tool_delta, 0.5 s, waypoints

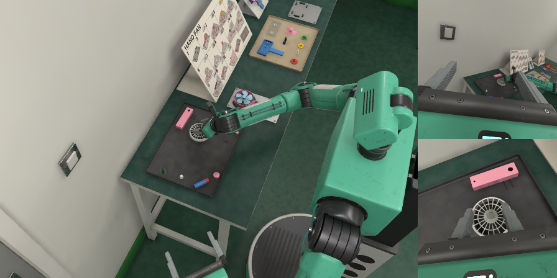R -23 1464 1008, -57 72 40, 57 0 82, 52. L -38 1051 341, -41 7 91, 90 -13 41, 110. Base. Camera 1526, 1 84 54, 100 -1 0

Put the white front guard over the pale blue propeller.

R483501517501500499500 L500500500500500500500 B500500500
